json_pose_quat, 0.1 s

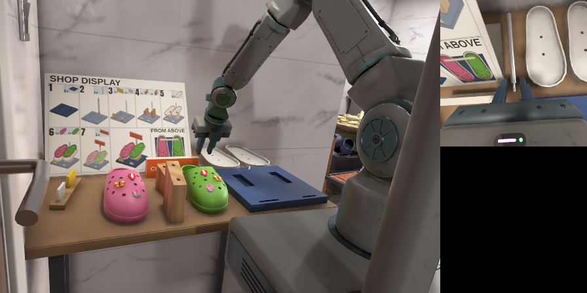R 657 101 873, 45 3 -89, 6 -100 0, 26. Camera -248 420 1159, 89 -37 -27, -35 -93 11
{"arm": {"position": [0.657, 0.101, 0.873], "rotation": [0.006, -0.972, -0.031, -0.233], "gripper": 0.026}}

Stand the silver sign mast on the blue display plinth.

{"arm": {"position": [0.663, 0.104, 0.850], "rotation": [0.005, -0.973, -0.031, -0.227]}}
